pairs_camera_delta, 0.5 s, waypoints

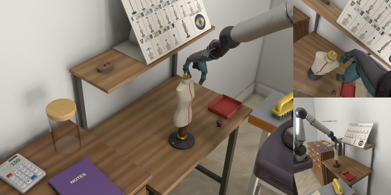R 184 -72 1408, -2 82 57, -73 -40 55, 42, tips 15 19 125, 24 74 126, 6 76 125, -10 40 66, -22 39 60. Base. Camera 1070, 0 -80 -60

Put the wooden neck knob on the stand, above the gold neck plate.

position x=+80 y=+60 z=+102 rotation rx=+1.6 ry=-27.5 rz=-20.9 grip=-6 thumb thumb_x=+0 thumb_y=+1 thumb_z=+0 index index_x=+0 index_y=-2 index_z=+0 middle middle_x=+0 middle_y=-3 middle_z=+0 ring ring_x=+0 ring_y=+0 ring_z=+0 little little_x=+1 little_y=+0 little_z=+0 | base forward=+0 left=+0 turn_left=+0.0
